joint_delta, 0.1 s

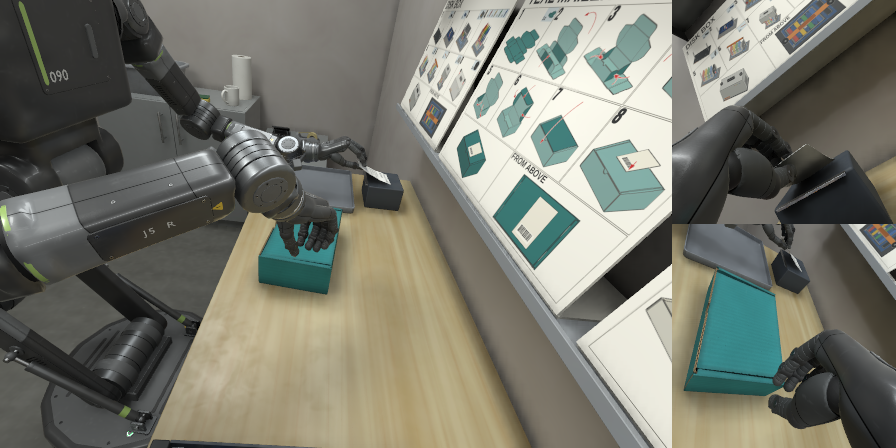R joints 56 44 -57 95 83 -59 -25, 501 -135 963, 5 9 -100, 45 89 10, 10, tips 15 35 125, 21 59 125, 4 60 125, -12 60 121, -27 62 109. L joints 14 34 -21 84 -83 -21 119, 612 341 935, 86 6 -50, -50 -4 -87, 0, tips 15 -42 124, 21 -54 125, 4 -53 125, -13 -51 121, -28 -51 109. Torso joints 359. Base. Camera 553 -571 1303, 1 84 -55, 99 7 13

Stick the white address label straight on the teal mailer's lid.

R500499500499500500499500t500500500i500501500m500500500r500500500l500500500 L505515502572687486316500t501492497i499505498m500503499r500500500l500499500
